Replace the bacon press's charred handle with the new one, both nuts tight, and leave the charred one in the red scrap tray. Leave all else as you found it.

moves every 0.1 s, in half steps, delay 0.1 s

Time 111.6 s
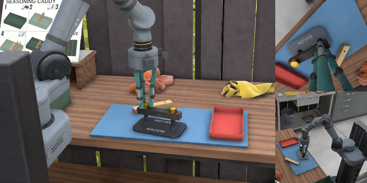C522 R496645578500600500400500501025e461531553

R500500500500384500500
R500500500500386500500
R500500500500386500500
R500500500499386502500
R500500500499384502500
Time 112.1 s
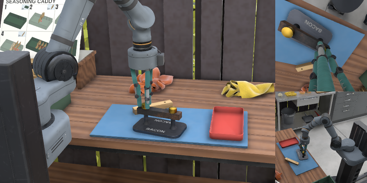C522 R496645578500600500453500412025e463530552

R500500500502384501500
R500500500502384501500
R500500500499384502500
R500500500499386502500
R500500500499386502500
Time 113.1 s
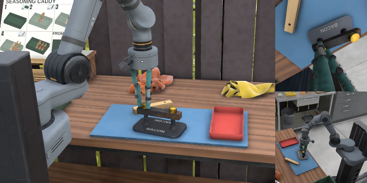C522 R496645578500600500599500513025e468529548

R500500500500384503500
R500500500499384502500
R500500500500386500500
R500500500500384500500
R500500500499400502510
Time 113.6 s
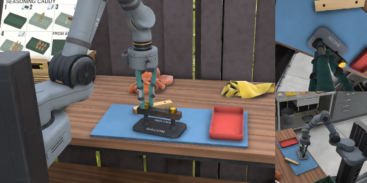C522 R496645578500600500534500594025e470529545

R500500500500482500508
R500500500500568500500
R500500500500608500500
R500500500500616500500
R500500500500616500500
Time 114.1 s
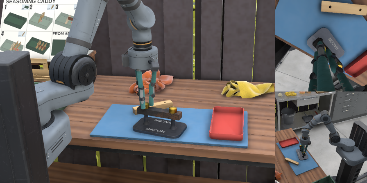C522 R496645578500600500558500582031e469529546

R500500500500616500500
R500500500500614500500
R500500500500614500500
R500500500500616500500
R499500502498614499500
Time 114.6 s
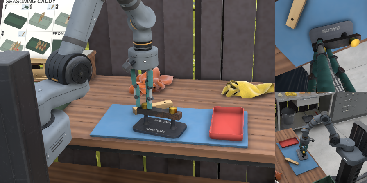C522 R497645578500600500599500486033e467529548

R499500502498616499500
R500500500500614500500
R500500500500614500500
R500500500498614499500
R500500500498614499500
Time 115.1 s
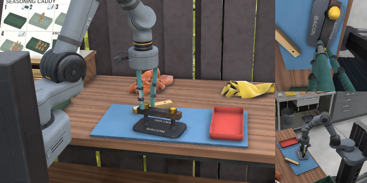C522 R497645578499600500534500406033e465529551

R500500500500616497500
R500498500500614497500
R500498500500614500500
R500500500500616500500
R500502500498616499500
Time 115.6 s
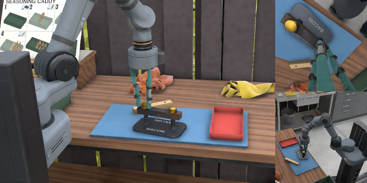C522 R497645578499600500432500427033e462530552

R497500500498614499500
R499500502498614499500
R500500500498614499500
R500500500500614500500
R500500500501616498500
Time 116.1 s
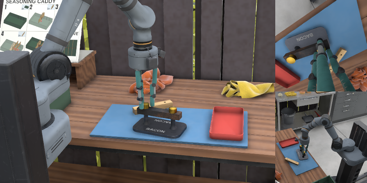C522 R496645578499600500403499526033e460532554

R500500500498600499489
R500500500498518499500e503498500
R502500501500432500500
R503500500500392500500
R499500502500384500500
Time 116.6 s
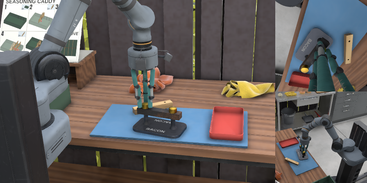C522 R497645578500600500409500542026e460531553

R499500502500384500500
R500500500500384503496
R500500500500384503500
R500500500500384500500
R500500500500384500500
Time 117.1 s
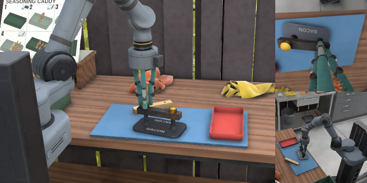C522 R496645578500600500421500438026e462530552

R500500500502386501500
R500500500502384501500
R500500500500386500500
R500500500500386500500
R500500500499384502500
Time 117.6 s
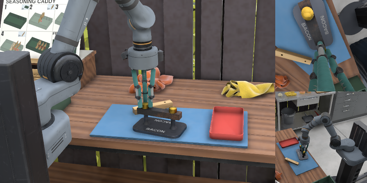C522 R496645578500600500517500402026e465529550

R500500500499382502500
R500500500500384500500
R500500500500386500500
R500500500500384500500
R500500500500384500500
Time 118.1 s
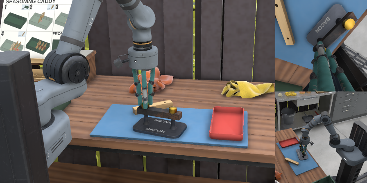C522 R496645578500600500595500470026e467529548

R500500500500384500500
R500500500499384502500
R500500500499386502500
R500500500500384500500
R500500500500386500500
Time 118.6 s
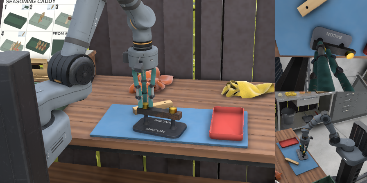C522 R496644578500600500570500571026e469529546

R500500500500384500500
R500500500500394500500
R500500500500434500500
R500500500500476500500
hold
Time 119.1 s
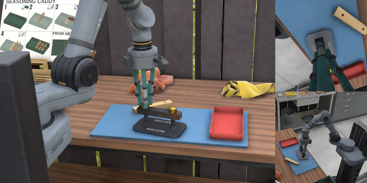C522 R496644578500600500494500600026e471529544

hold
R500500500500548500510
R500500500500598500508
R500500500500614500500
R500500500500616500500
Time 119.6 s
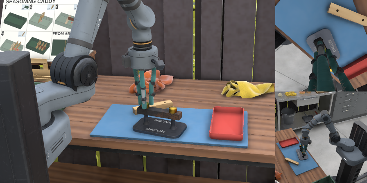C522 R496644578500600500539500592034e470529545

R500500500500616500500
R500500500500616500500
R500500500500616500500
R500500500500616500500
R500500500498616499500
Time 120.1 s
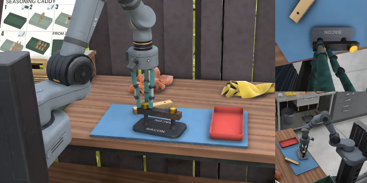C522 R497644578500600500600500507034e468529547

R499500502498614499500
R499500502500614500500
R500500500500614500500
R501500498498614499500
R498500499498614499500
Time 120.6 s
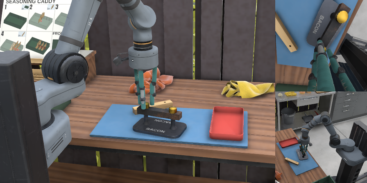C522 R497644578499600500553500415034e465529550

R497500500500614497500
R500500500500614497500
R500500500500616500500
R502500501500616500500
R502500501498614499500
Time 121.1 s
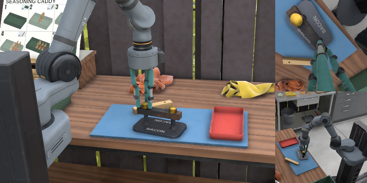C522 R496644578499600500449500414034e463530552

R500500500498614499500
R498500499498616499500
R498500499498616499500
R500500500498616499500
R500500500498616499500
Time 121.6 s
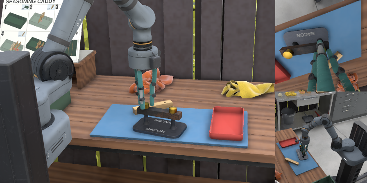C522 R496645578500600500400500506034e460531553

R500500500500614497500
R500500500501598498489
R500500500500518500500
R502500501500432500500
R502500501500390500500
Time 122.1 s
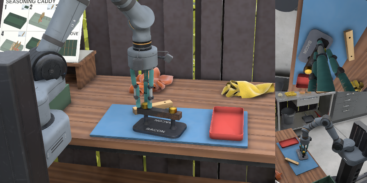C522 R496645578500600500420500560027e459532554

R497500500500384500500
R498500499500384500500
R498500499500384500496e515492492
R498500499500384500500
R500500500499384502500
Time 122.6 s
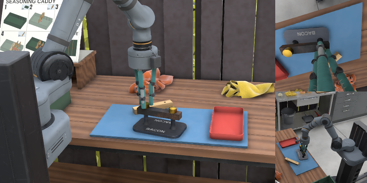C522 R496644578501600500410501457026e462530552

R500500500499386502500
R500500500500386503500
R500500500502384501500
R500500500502384501500
R500500500500384500500
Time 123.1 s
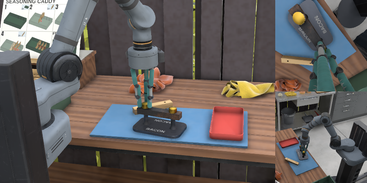C522 R496644578500600500496500400026e464529550

R500500500500386500500
R500500500499386502500
R500500500499384502500
R500500500499384502500
R500500500502386501500
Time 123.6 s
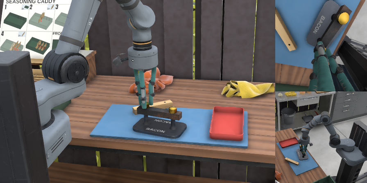C522 R496644578500600500587500450026e467529548

R500500500500386503500
R500500500499386502500
R500500500500386500500
R498500499500384500500
R500500500500384500500
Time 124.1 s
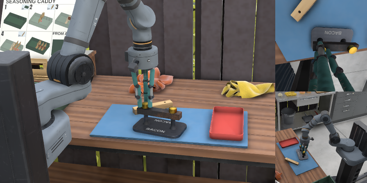C522 R496644578500600500584500554026e469529546

R500500500499384502500
R500500500500384500500
R498500499500402500510
R498500499500482500508
R498500499500568500500
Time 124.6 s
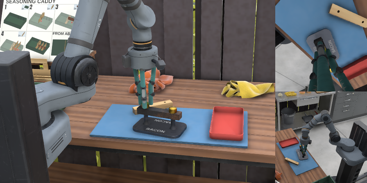C522 R496644578500600500505500600027e471529544

R500498503500608500500
R500500500500616500500
R500500500500616500500
R500500500498616499500
R500500500498616499500
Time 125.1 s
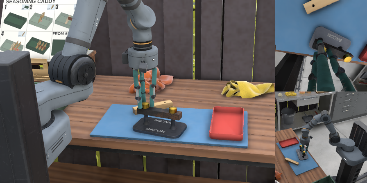C522 R496644578500600500587500549034e469529546

R500500500500614500500
R500500500500616500500
R500500500500614500500
R499500502498616499500
R499500502498614499500
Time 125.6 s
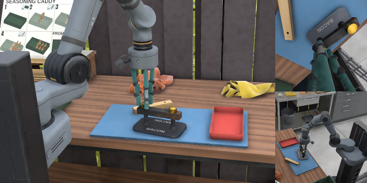C522 R496644578499600500584501446034e466529549

R500500500498614499500
R501500498500616497500
R500500500500616497500
R499500502500614500500
R500500500500614500500
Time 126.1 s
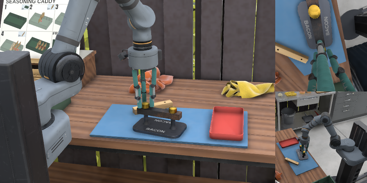C522 R496644578500600500490500400034e464529551

R501500498498614499500
R500500500498616499500
R499500502498616499500
R500500500500614497500
R500500500500614497500
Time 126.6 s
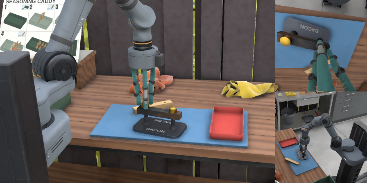C522 R496644578499600500407499463034e461530553

R500500500500616500500
R500500500500614500500
R500500500498614499500
R500498500498608499489
R500500500500568500500
